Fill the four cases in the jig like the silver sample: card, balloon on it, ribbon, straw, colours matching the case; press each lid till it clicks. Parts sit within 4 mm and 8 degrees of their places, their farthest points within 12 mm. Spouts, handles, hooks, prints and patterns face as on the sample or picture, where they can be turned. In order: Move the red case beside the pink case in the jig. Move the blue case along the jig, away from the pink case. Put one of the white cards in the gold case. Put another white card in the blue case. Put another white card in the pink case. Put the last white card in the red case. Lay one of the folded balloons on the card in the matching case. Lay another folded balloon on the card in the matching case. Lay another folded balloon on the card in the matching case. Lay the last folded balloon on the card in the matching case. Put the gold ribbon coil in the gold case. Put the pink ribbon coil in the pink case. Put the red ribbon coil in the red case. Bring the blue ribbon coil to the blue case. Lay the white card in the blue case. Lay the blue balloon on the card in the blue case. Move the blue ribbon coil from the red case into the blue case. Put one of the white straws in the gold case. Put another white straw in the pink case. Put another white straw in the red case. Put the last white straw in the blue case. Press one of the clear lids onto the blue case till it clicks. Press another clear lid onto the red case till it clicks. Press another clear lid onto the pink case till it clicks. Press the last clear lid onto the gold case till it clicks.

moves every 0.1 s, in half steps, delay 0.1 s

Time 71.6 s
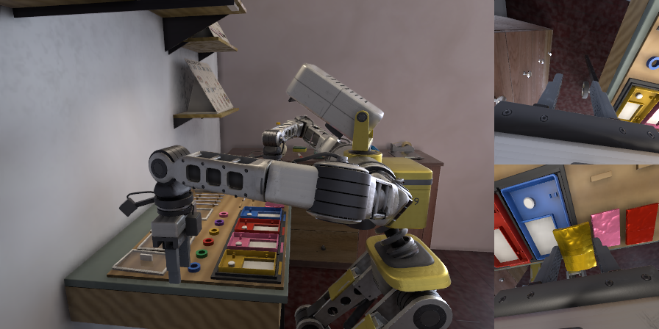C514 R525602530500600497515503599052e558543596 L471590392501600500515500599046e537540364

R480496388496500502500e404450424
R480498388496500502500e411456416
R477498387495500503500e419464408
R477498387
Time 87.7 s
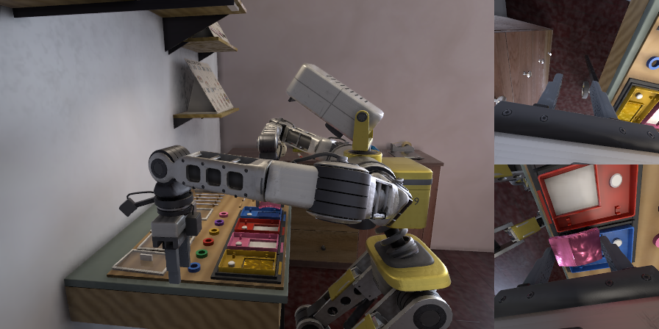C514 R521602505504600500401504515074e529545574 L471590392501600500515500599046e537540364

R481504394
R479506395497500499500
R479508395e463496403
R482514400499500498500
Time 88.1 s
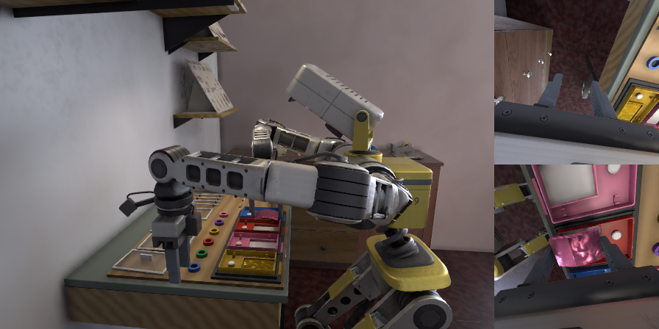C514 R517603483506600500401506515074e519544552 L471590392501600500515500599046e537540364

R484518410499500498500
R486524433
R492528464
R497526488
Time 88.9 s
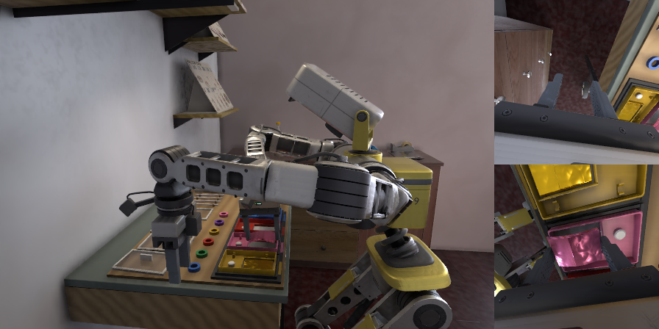C514 R514610465507600499401507515074e515548537 L471590392501600500515500599046e537540364

R499514498
R499516498499498498500
R500512500499498498506
R498506501500500500500
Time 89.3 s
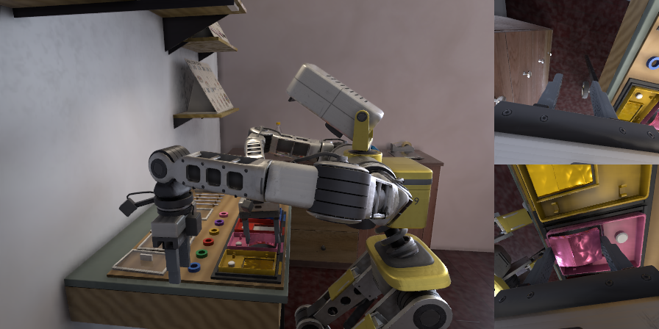C514 R514612465508600499401508515080e514549537 L471590392501600500515500599046e537540364

R498500501
R500486500
R503470505500502500500
R506464531500516500500
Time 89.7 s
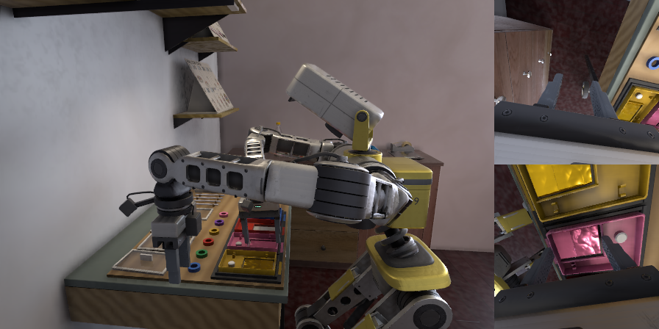C514 R514610465508600499401508515080e515548538 L471590392501600500515500599046e537540364

R510468559501530502482
R515476579501538502500
R517484587503538501500
R516488590503538501500e535484588
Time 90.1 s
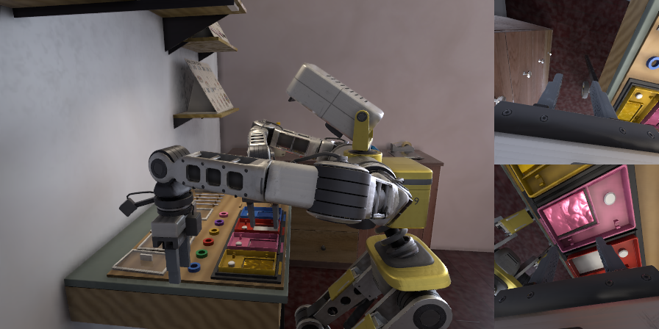C514 R517604480506600498408507539062e519544553 L471590392501600500515500599046e537540364

R519490591503538501500e544482588
R519492591502538499500
R518496593502538499500
R518496593503538501500
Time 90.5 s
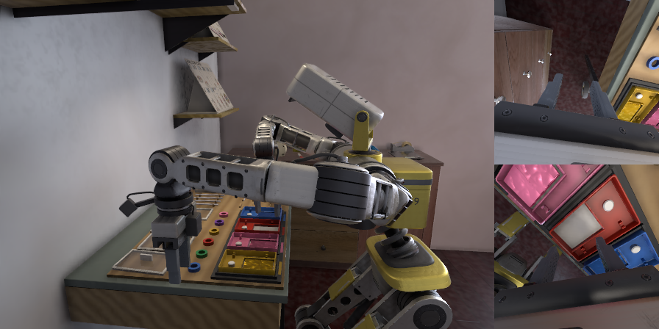C514 R520603500505600497423506563062e530542573 L471590392501600500515500599046e537540364

R517496592504538500500
R517498592504538500500
R517500592503538501500
R519498591503538501500
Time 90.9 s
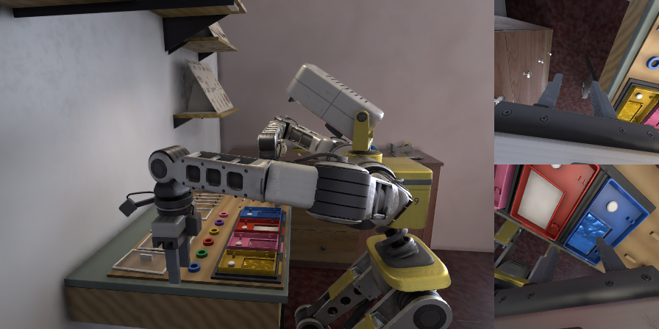C514 R524602520503600497444504583062e545545589 L471590392501600500515500599046e537540364

R519500591503538501500
R517502592503538501500e596526554
R517502592503538501500
R517502592503538501500
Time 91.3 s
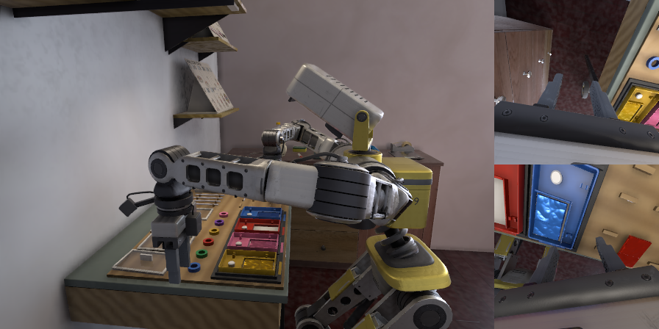C514 R528602539502600498469503595062e565551601 L471590392501600500515500599046e537540364

R517506592503538501500
R517508592503538501500
R518510589504538500500
R515514579504538500500
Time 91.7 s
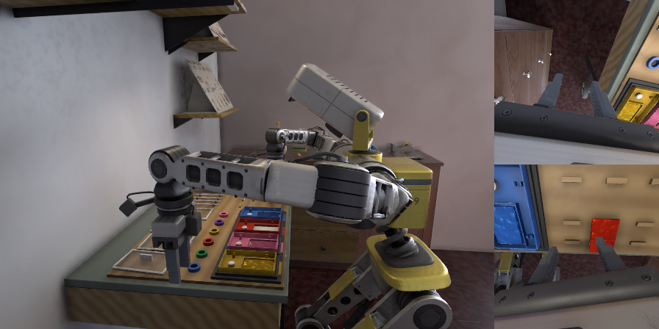C514 R532604558501600499497501600062e585561605 L471590392501600500515500599046e537540364

R513518565503536501500
R507522539502522499500
R503522516502508499500
R499516503
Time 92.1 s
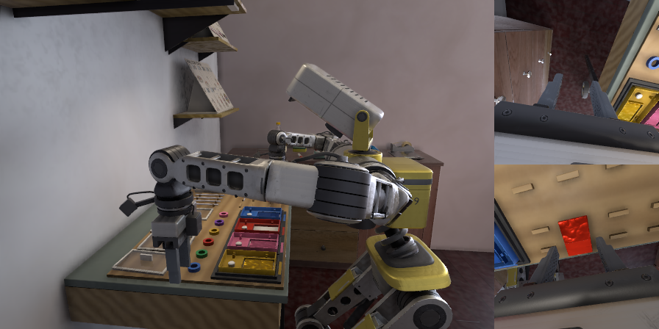C514 R534608568501600500514500599062e593566605 L471590392501600500515500599046e537540364

R500506500
hold
hold
R499512498
R500526496498502501500
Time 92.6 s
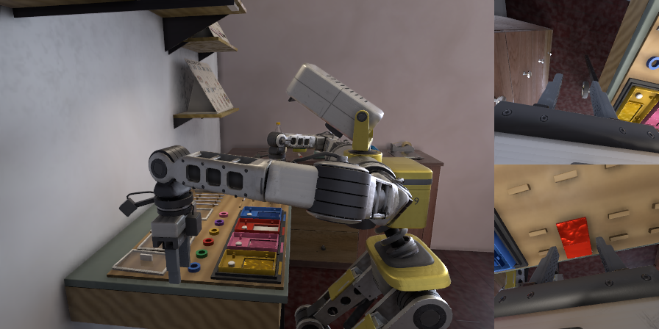C514 R533609568500600500514500599062e594566605 L471590392501600500515500599046e537540364

R503532496
R502530499
R500524500
R500516500
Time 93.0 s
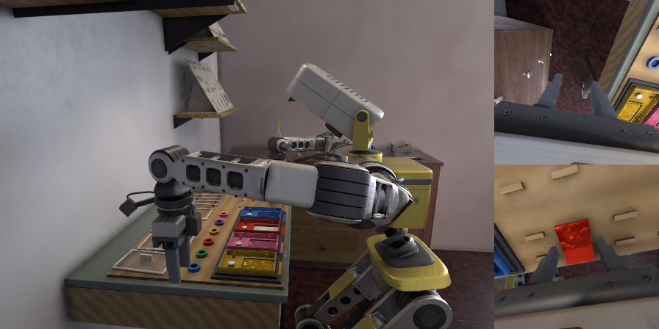C514 R534615567500600499515501599062e595566605 L471590392501600500515500599046e537540364

hold
hold
R500500500501500502490
hold
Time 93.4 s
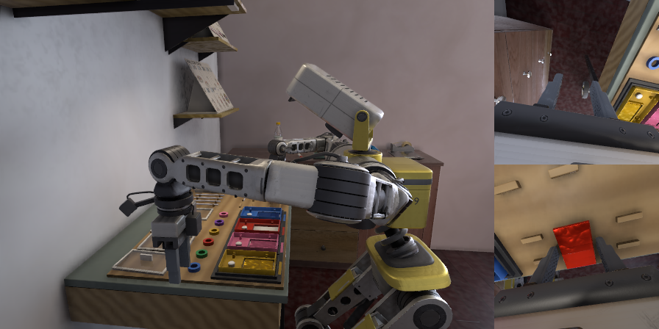C514 R534617567500600499515501599059e595566605 L471590392501600500515500599046e537540364

R500496500
R499480498
R497462493
R491450467499500498500
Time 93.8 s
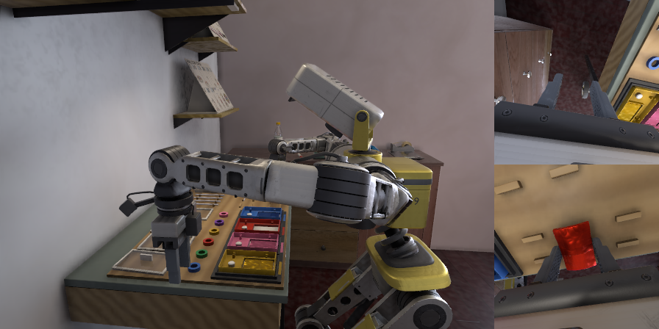C514 R534614567499600500515500599052e594566605 L471590392501600500515500599046e537540364

R485448436497500499500
R482458411496500500500
R479472399496500500500e404448490
R477482396496500500500
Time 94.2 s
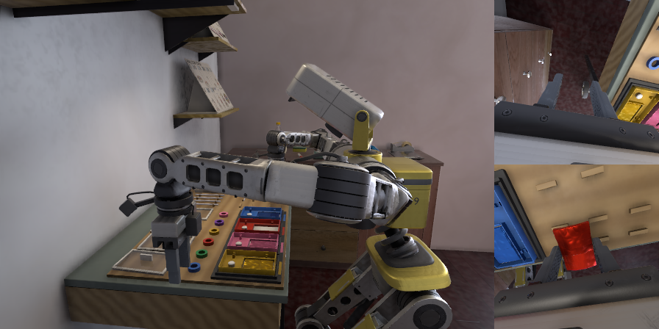C514 R530604552500600498515502599052e577558605 L471590392501600500515500599046e537540364

R477486396496500500500
R478492393494500501500
R477496391494500501500
R476500392e399456437
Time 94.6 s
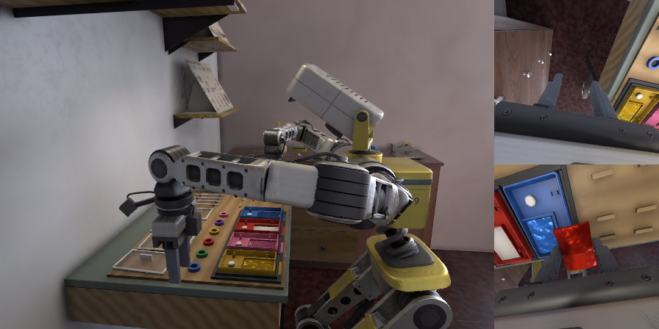C514 R526602530499600495515505599052e555547596 L471590392501600500515500599046e537540364

R476504392494500501500e407462429
R476506394e413472424
R477510396494500501500e419482419
R478518402495500503500
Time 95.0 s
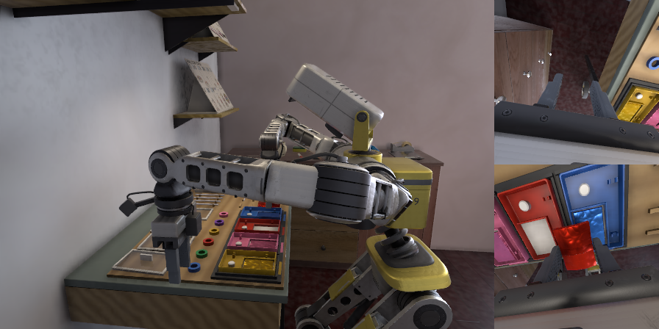C514 R521603508499600493515507599052e536541579 L471590392501600500515500599046e537540364

R480522416495500503500
R486528447
R492528475
R497520493
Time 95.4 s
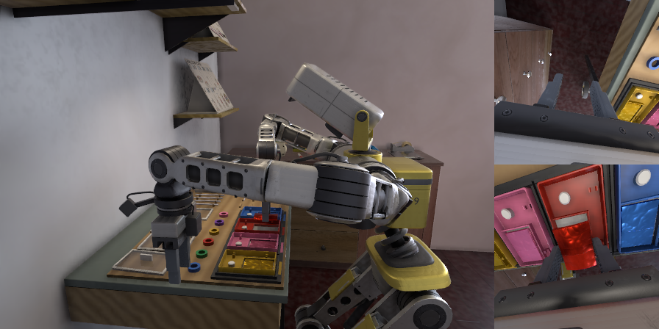C514 R518608493499600490515510598052e527542569 L471590392501600500515500599046e537540364

hold
hold
hold
R501508502
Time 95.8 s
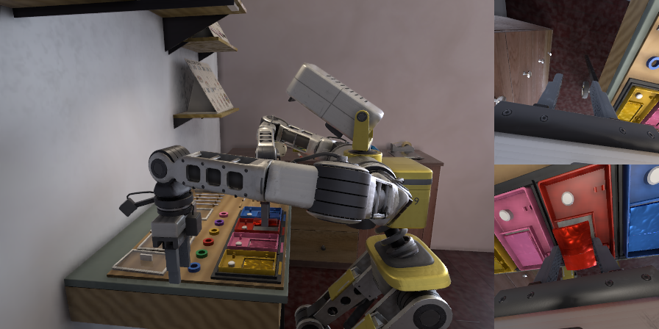C514 R518609492498599490515510598052e527542568 L471590392501600500515500599046e537540364

R501514502
R501516502499500498500
R500514500499500498506
hold
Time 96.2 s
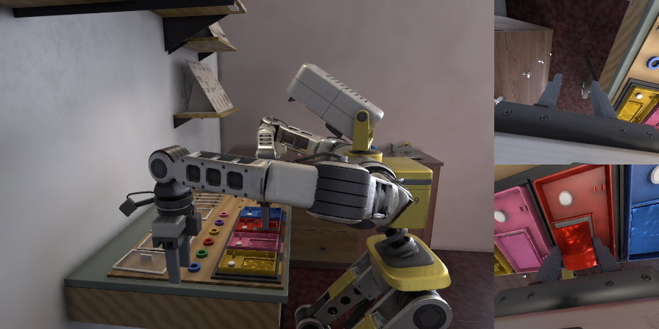C514 R518612493499599489515511598058e526544569 L471590392501600500515500599046e537540364

R500500500
R500482500
R492464502
R460456504503500501500
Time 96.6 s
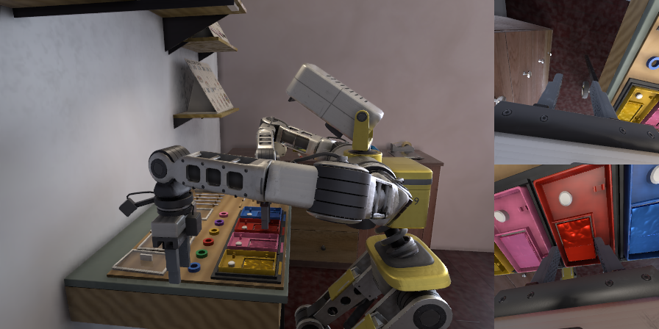C514 R517609493499599489515511598058e527543569 L471590392501600500515500599046e537540364

R427460506504500500488
R406474507506500499500
R396486509508500498500e483498468
R394498510508498498500
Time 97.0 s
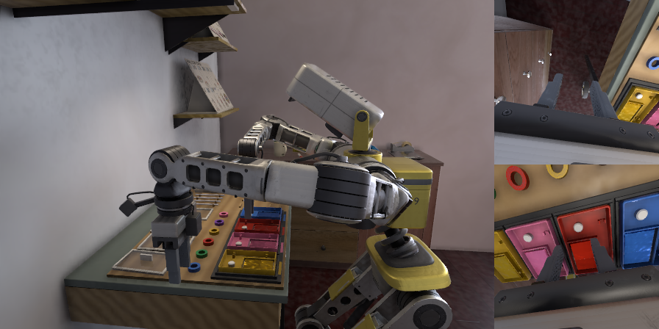C514 R499603494500600494515506599046e525541565 L471590392501600500515500599046e537540364

R393506508507498501500
R402516509507500501500
R418522508507500501500
R449530504
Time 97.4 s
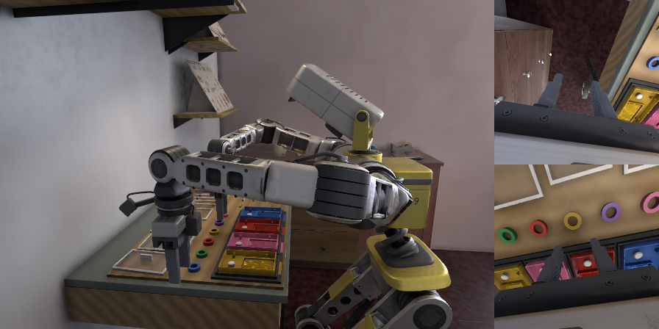C514 R479605496501600499514501599046e520545556 L471590392501600500515500599046e537540364

R477532502
R494520501
hold
hold
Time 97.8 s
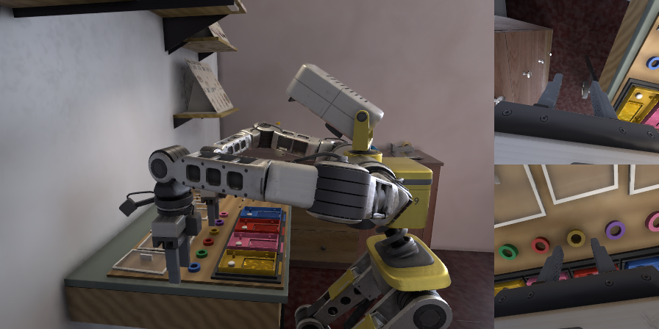C514 R476609496500600499514501599046e518547554 L471590392501600500515500599046e537540364

hold
R498514501502500499500
R497528499502502499500
R499536498
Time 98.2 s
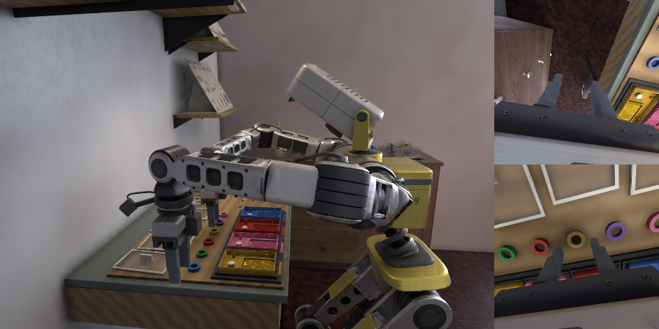C514 R475612496500600500515500599046e518549554 L471590392501600500515500599046e537540364

R500532500
R500526500
R500518500
hold
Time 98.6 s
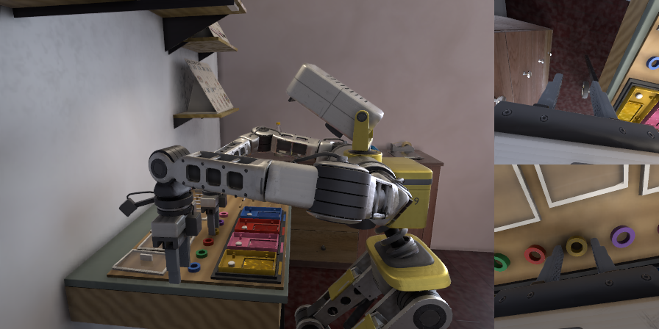C514 R475618496500600500515500599046e517551553 L471590392501600500515500599046e537540364

hold
hold
R500500500500500500486
hold
hold
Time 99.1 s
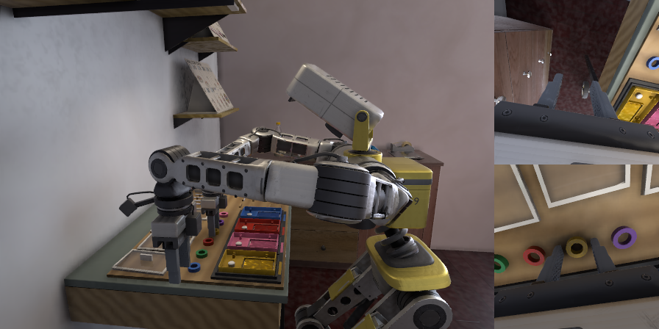C514 R475618496500600500515500599032e517551553 L471590392501600500515500599046e537540364

hold
R500490500
R500474500
R505456487
